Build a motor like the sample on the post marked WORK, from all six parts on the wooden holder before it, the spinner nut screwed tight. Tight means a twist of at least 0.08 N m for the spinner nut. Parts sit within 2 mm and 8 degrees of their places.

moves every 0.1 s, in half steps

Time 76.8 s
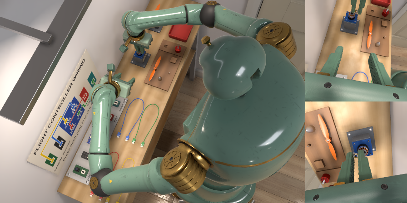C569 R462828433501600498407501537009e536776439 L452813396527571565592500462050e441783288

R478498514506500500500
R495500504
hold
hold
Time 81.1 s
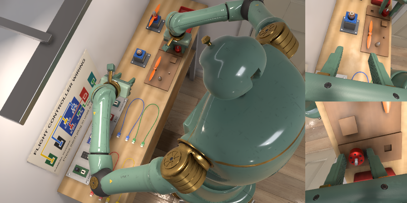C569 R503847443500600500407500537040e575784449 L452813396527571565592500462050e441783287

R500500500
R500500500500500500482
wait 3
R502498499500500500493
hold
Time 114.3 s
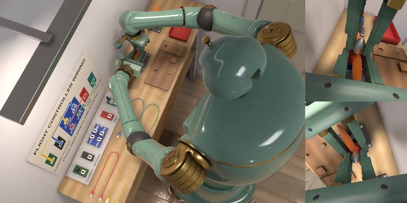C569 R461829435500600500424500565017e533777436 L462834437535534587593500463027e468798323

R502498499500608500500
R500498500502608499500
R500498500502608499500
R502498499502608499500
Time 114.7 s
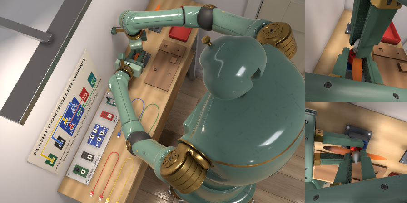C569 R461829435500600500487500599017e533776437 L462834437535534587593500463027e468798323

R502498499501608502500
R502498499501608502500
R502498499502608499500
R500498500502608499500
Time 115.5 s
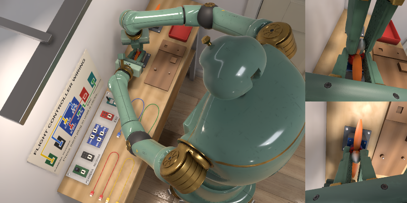C569 R461829435500600500600500492017e533775438 L462834437535534587593500462027e468798323

R500498500502600499500
R502498499500562500500
R502498499500522500500
hold
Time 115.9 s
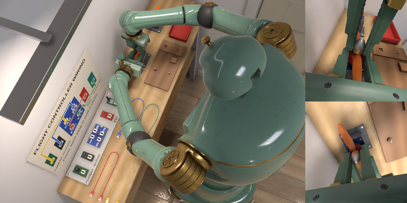C569 R461829435500600500585500447017e533775438 L462834437535534587593500463027e468798323

hold
R500498500500498500514
R500498500500488500508
R502498499500450500500
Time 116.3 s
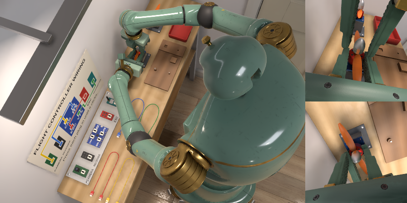C569 R461829435500600500586500450025e533775438 L462834437535534587593500463027e468798323

R502500499500412500500
R500500500497394500500
R500500500497392500500
R500498500498392501500
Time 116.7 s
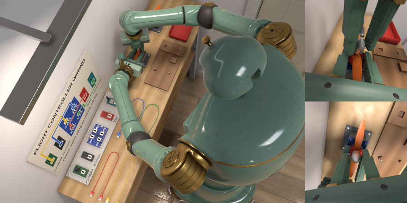C569 R461829435500600500598500522025e533775437 L462834437535534587593500463027e468798323

R500498500500392500500
R500500500500392500500
R502500499500392500500
R502500499500392500500
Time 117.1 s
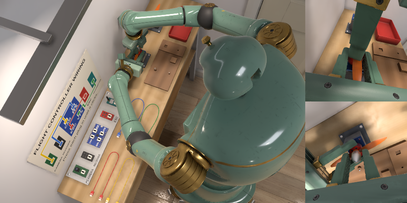C569 R461829435500600500549500587025e533776437 L462834437535534587593500463027e468798323

R500498500499392498500
R500498500497392500500
R500500500498390501500
R500500500500392500500
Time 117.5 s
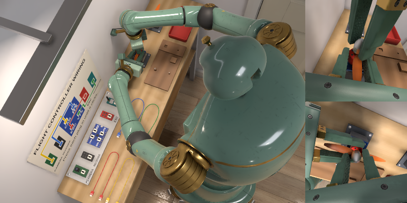C569 R461829435500600500468500595025e533776437 L462834437535534587593500463027e468798323

R500498500500392500500
R500498500498392501500
R502500499498392501500
R502500499500392500500
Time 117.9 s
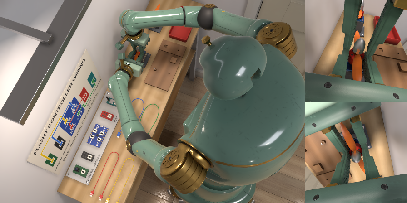C569 R461829435500600500408500540025e533777437 L462834437535534587593500463027e468798323

R500500500500392500500
R500500500499392498500
R500500500499398498500
R500498500498428501500
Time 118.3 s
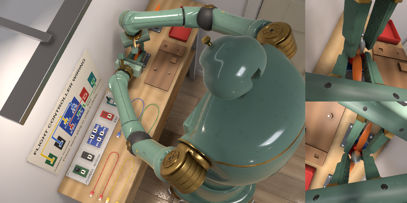C569 R461829435501600500405501469025e533777436 L462834437535534587593500463027e468798323

R502498499498464501486
R503500500500498500500
R500500500500524500500
R500500500503560500500e500506497
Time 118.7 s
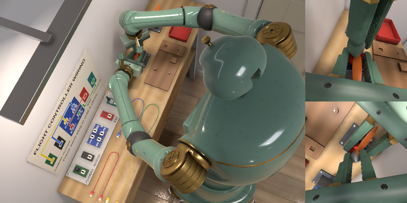C569 R461829435500600499411500453017e533777436 L462834437535534587593500463027e468798323

R500500500503594500493
R500500500500606500500
R500500500500608500500
R500500500502608499500
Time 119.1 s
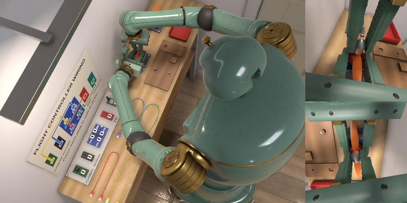C569 R461829435500600500404500528017e533777436 L462834437535534587593500463027e468799323

R502500499502608499500
R502500499502608499500
R502500499500608500500
R502500499500610500500
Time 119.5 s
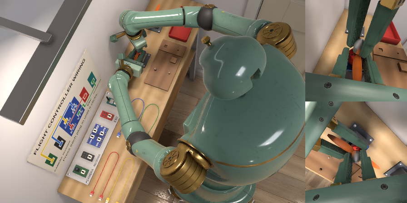C569 R461829435500600500457500590017e533777437 L462834437535534587593500463027e468799323

R502500499502610499500
R500500500502608499500
R500500500500608500500
R500500500501608502500
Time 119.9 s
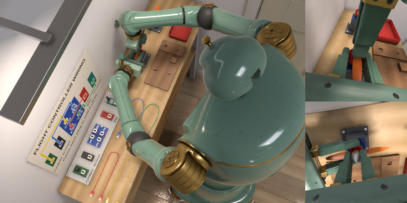C569 R461829435500600500538500592017e533776437 L462834437535534587593500463027e468799323

R502500499503608500500
R502500499502608499500e500504497
R502500499500608500500
R500500500500610500500
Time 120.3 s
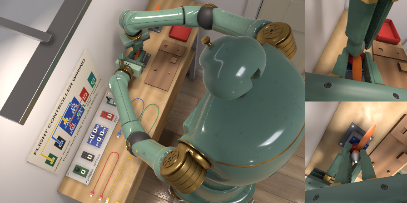C569 R461829435500600500594500534017e533776437 L462834437535534587593500463027e468799323

R500500500500608500500
R500500500503608500500
R500500500503600500500
R500500500500562500500
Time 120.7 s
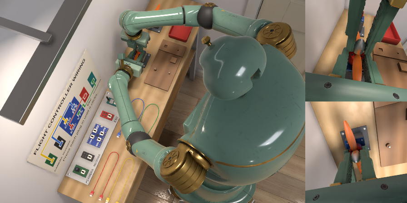C569 R461829435500600500589500455017e533776438 L462834437535534587593500463027e468799323

R502500499500522500500
hold
hold
R500498500500496500515
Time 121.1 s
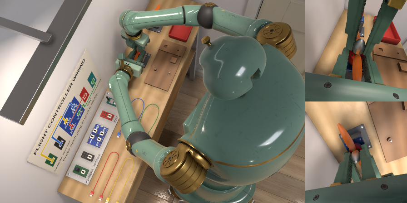C569 R461829435500600500584500446017e533776438 L462834437535534587593500463027e468799323

R500500500500488500508
R500500500499452498500
R502498499497412500500
R500498500498394501500
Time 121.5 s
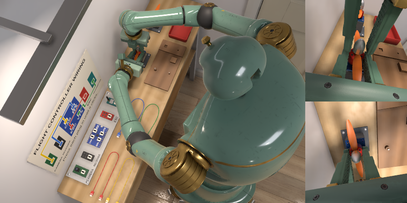C569 R461829435500600500598500480025e533776438 L462834437535534587593500463027e468799323

R500500500500392500500
R502500499500392500500
R500498500498392501500
R500498500497392500500
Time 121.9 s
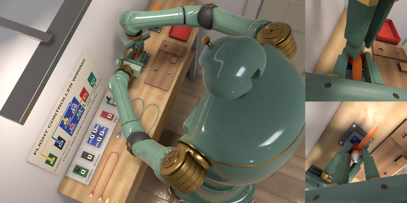C569 R461829435500600500580500560025e533776437 L462834437535534587593500463027e468799323

R500500500499390498500
R500500500500392500500
R502500499498392501500
R502498499498392501500
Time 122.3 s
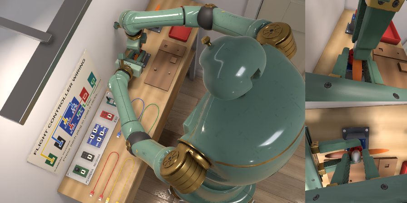C569 R461829435500600500509500600025e533777437 L462834437535534587593500463027e468799323

R500498500500392500500
R500500500500392500500
R500500500500392500500
R500500500500392500500
